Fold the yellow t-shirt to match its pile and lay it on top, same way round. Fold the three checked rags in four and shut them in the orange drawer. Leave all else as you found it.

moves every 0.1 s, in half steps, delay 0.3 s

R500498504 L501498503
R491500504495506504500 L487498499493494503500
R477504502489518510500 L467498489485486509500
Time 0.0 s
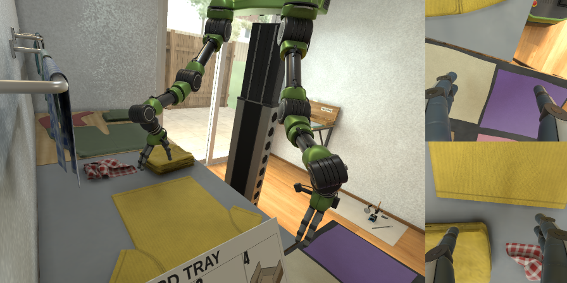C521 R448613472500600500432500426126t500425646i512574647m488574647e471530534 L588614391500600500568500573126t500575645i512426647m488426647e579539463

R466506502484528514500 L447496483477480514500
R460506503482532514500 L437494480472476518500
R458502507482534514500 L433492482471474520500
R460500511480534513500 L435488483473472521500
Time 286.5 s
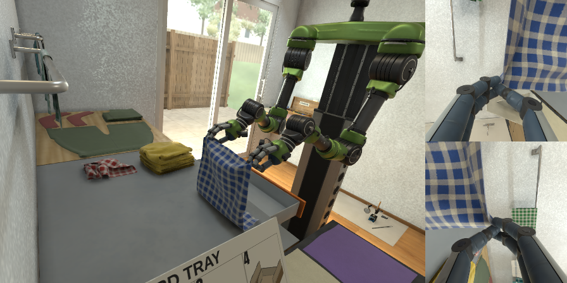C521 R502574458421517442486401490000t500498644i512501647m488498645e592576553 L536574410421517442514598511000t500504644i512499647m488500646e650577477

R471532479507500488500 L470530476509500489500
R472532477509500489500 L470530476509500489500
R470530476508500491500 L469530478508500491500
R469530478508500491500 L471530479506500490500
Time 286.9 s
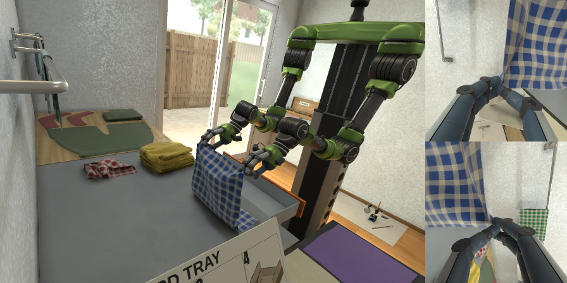C521 R496580454422525443480403485000t500498644i512501647m488498645e587573548 L531580407422525443520597515000t500504644i512499647m488500646e644574473

R471530479507500488500 L471530479507500488500
R471530479507498488500 L471532479507500488500
R472530477507498488500 L469530478507500488500
R469532478509500489500 L469530478507500488500
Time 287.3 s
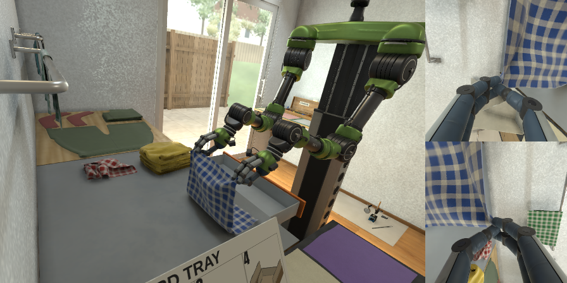C521 R491585450423532444474405481000t500498644i512501647m488498645e582569543 L526585402424532444526595519000t500504644i512499647m488500646e637571469

R472530480508500491500 L473528479508500491500
R480520487 L482520487
R492508495502500497500 L493510493
R498500499501500498500 L500500500501500498500
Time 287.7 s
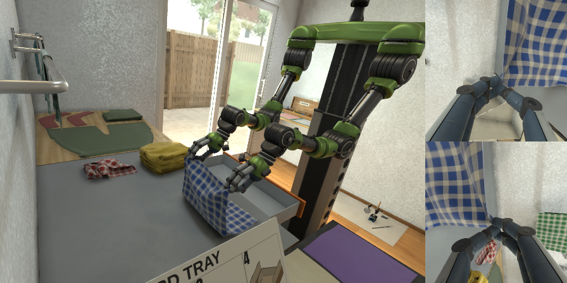C521 R485591446426539445468408477000t500498644i512502647m488498645e576564537 L520591399426540446532592523000t500503644i512499647m488500646e630565465

hold
hold
hold
R502498501
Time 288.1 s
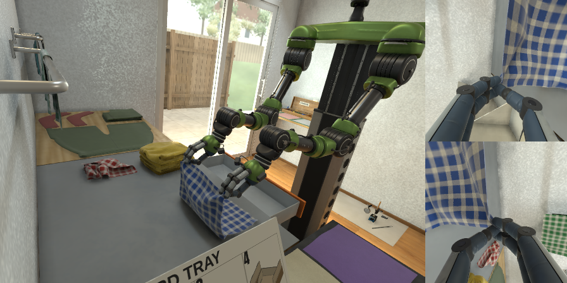C521 R483593444427542446466409475000t500498644i512502647m488498645e575563536 L518593397427542446534591525000t500503644i512499647m488500646e629564464

hold
hold
R504506505502500497500 L504508505502500497500
R507516507504500493500 L506518506504500493500
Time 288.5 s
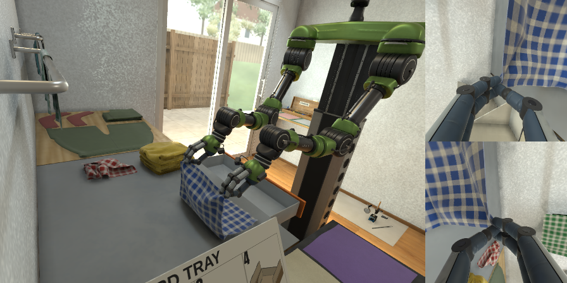C521 R483593444427542446466409475000t500498644i512502647m488498645e575563536 L518593397427542446534591525000t500503644i512499647m488500646e629564464

R509524508506500490500 L507524507505500492500
R512528507506500490500 L510526506506500490500
R516526512506500490500 L516526512505500492500
R523524517507500493500 L523524517505500492500
R528522523506500494500 L529522521504500493500
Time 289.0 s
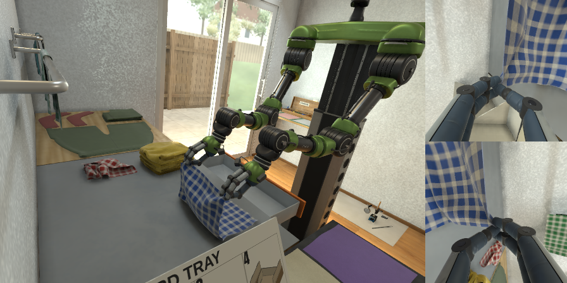C521 R484596445429546447463411473000t500499644i512502647m488498645e574562535 L519596398429546447537589527000t500503644i512499647m488500646e628564464

R530522524505500496500 L531522522504500493500
R530522524503500495500 L530524524503500495500
R531524522504500493500 L528522523503500495500
R531524522504500493500 L530526524505500496500
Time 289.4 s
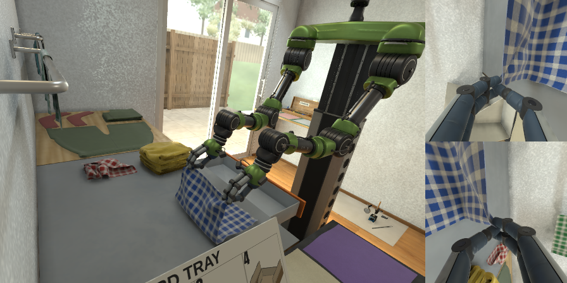C521 R488601448431551449459414470000t500499644i512502647m488498645e576564537 L523601400431551449541586530000t500503644i512499647m488500646e631566465

R529524521504500493500 L530522524506500494500
R530524524503500495500 L531524522504500493500
R530524524503500495500 L531522522504500493500
R530524524503500495500 L531524522503500495500
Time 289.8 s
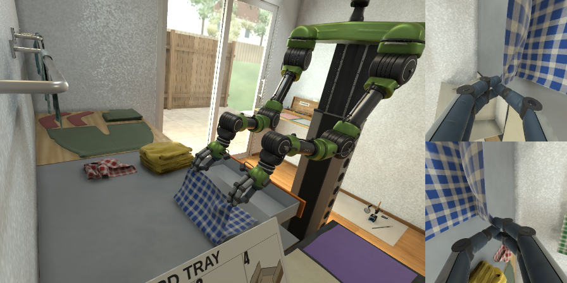C521 R493605451433554450456416468000t500499644i512502647m488498645e579567540 L528605404432554450544584532000t500503644i512499647m488500647e634568467

R530524524504500493500 L530524524503500495500
R531522522506500494500 L528522523503500495500
R531520522506500494500 L530520524504500493500
R531518522506500494500 L530518524505500492500
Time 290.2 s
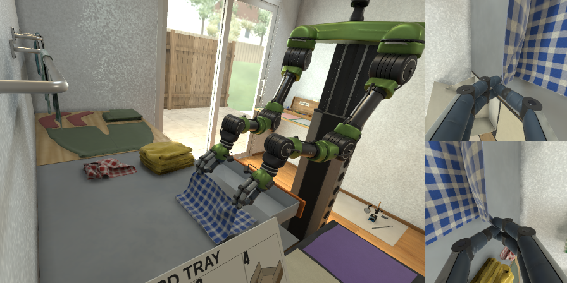C521 R498610455434557451454418466000t500499644i512502647m488498645e582570543 L533610407434558451547582534000t500503644i512499647m488500647e638571470

R530518524505500492500 L530518524507500493500
R530518524505500492500 L531518522507500493500
R530518524505500492500 L531518522506500494500
R530520524504500493500 L531518522504500493500
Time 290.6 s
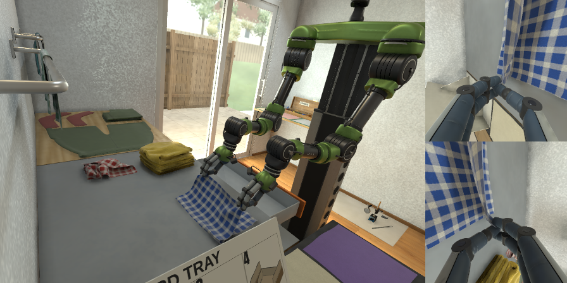C521 R503613459436561453451421464000t500499643i512502647m488498645e585572546 L537613411437561453550579536000t500503644i512499647m488500647e641573472

R529518521504500493500 L530518524504500493500
R521512516 L521512516503500495500
hold
hold
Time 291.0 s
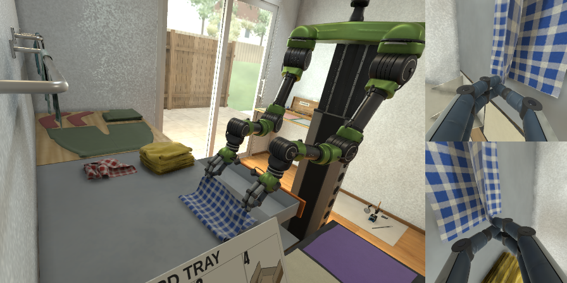C521 R508617462439565455447424461000t500499643i512502647m488498645e587573548 L543617415439565455553576539000t500503644i512499647m488500647e644575473

L502500501
hold
hold
R492488495499498502500 L490488496499500502500
